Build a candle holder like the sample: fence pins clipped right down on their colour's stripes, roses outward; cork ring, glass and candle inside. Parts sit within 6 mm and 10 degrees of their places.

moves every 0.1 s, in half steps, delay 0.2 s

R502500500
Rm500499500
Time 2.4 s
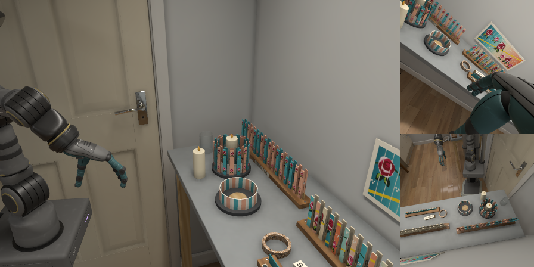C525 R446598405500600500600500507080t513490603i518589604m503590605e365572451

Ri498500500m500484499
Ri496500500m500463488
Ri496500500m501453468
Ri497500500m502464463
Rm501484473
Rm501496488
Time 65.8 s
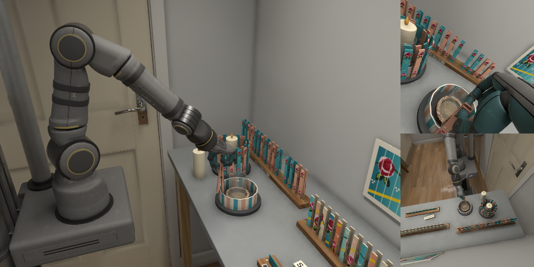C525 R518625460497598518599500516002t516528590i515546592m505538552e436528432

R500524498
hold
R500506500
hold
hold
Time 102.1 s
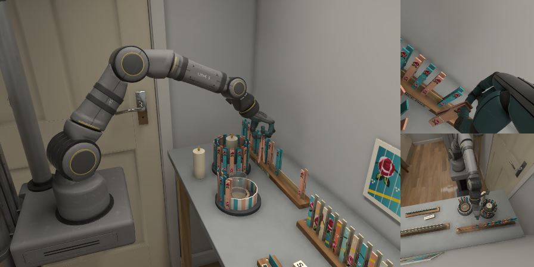C525 R550616488500600500599500511000t515531590i515550591m505537553e456542455

R375526449498588502500
R400530445498578502500e435496521
R431526445498556500500
R461518456498532500500
hold
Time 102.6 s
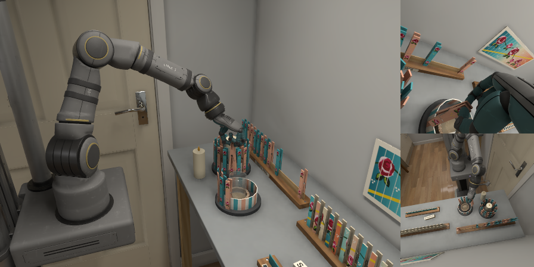C525 R525617476500600501589501454000t515531590i515550591m505537553e435536458

hold
R501500496498502502500
hold
hold
R500500498500500500500
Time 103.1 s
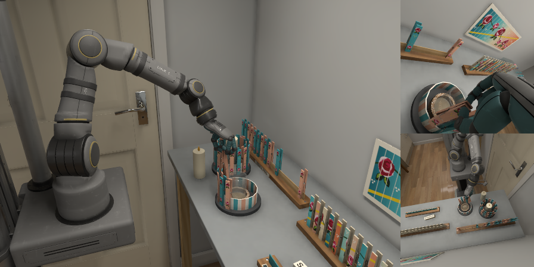C525 R520619471500600500581500442000t515531590i515550591m505537553e432536458

hold
hold
R496504497
R493510495
R491522492
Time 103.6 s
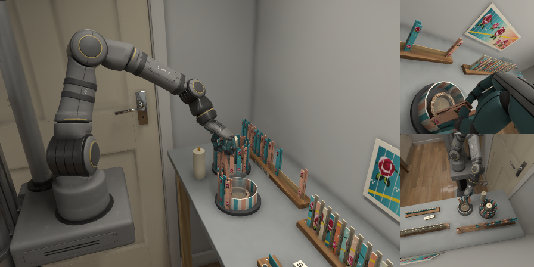C525 R519619471500600500581500442000t515531590i515550591m505537553e432536459

R493532493
R497542493
R499546496
R501546496
R501540496
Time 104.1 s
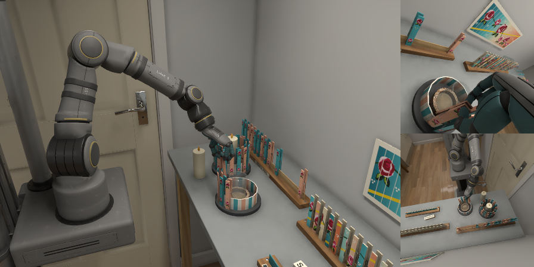C525 R518625470500600500581500442000t515531590i515550591m505537553e432537460

R502530498
R502520498
hold
hold
R500500498
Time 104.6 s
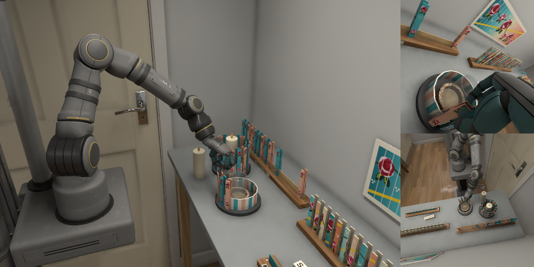C525 R518632470500600500581500442000t515531590i515550591m505537553e434540465

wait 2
Rt501507497i501493497
Rt500500499i500499500
Rt500499500i500501500
Rt500499499i500500499
Rt500499499i500500499
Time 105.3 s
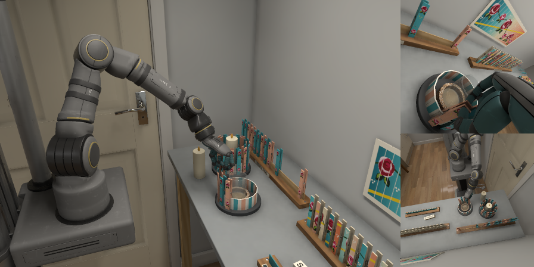C525 R518632469500600500581500442002t515530591i515551592m505537553e434540465

R500498498t500499499i500501499
R500484498t499492500i499507499m500499503
R502466498t499491500i499508499m500500505
R504448501500498500500i499506500m500500505
R510438502500494500500t500497500i500501500m500500505
R528442511500484500500m500500504
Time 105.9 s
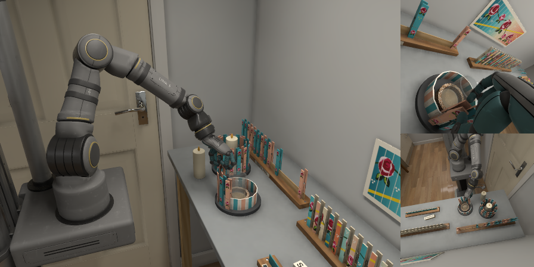C525 R518630469500600500581500442013t514522590i514558591m505537556e433539464

R551452522500470500500m500500504
R587462536500454500500
R615472549500442500500
R636480557500434500500
R643486561500432500500
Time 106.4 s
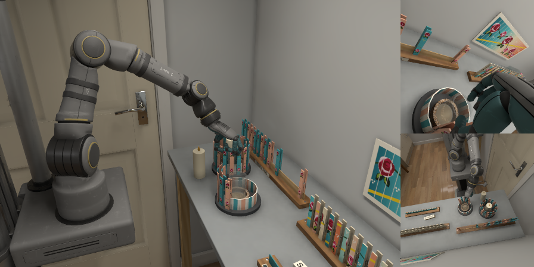C525 R525619473500600500589500454016t514519590i514559591m505537562e435536459

R645494561502430498500
R643502561502430498500
R632514557504432499500
R613524547504438499500
R579536533504454499500
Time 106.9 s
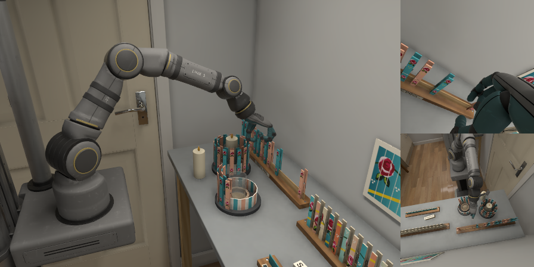C525 R553617485499600498600501499016t514519590i514559591m505537562e457545458

R548542517504468499500
R523548508
R509550504t500502500i500498500
R502548500
R500542500t500507499i501494498m500500498
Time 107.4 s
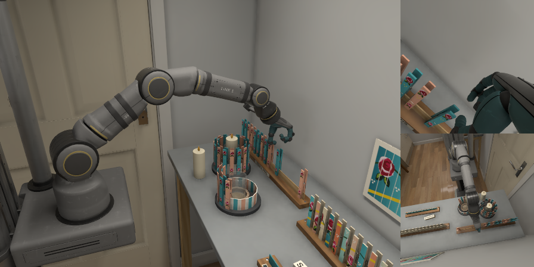C525 R568623492500600500595500530016t514519590i514559591m505537562e474558453

R498528498500500500500t500501500i500499500m500499500
Rt500504499i501496499m500500499
Rt500499501i500502501m500500501
Rt500499501
Ri499502501
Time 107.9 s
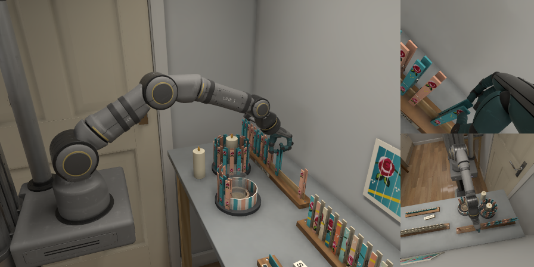C525 R569631492500600500595500531010t514523590i515555591m505536562e475561453

hold
R502498500t500505500i500496500
R502496500
Ri500495500
Ri500495500
R500498500t500496500
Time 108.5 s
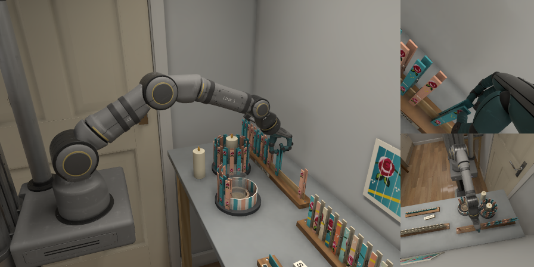C525 R569631493500600500595500531007t514526591i515554591m505537562e475561453

Rt500499499i500498499
Rt501506496i501494496m500500498
Rt501512494i502489493m500500497
Rt502512494i503488493
Rt502513494i503487493m500500497
Ri501487493
